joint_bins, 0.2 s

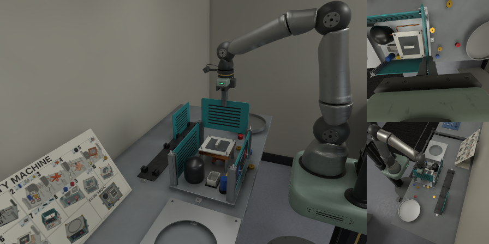R joints 5 5 1 109 0 66 -6, 455 -32 278, 0 1 -100, 3 -100 -1, 4. Torso joints 511. Base. Camera 174 906 671, 42 -79 -44, -90 -44 -5

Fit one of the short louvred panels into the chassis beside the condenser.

128 135 128 140 128 109 128 0 128 128 128 128
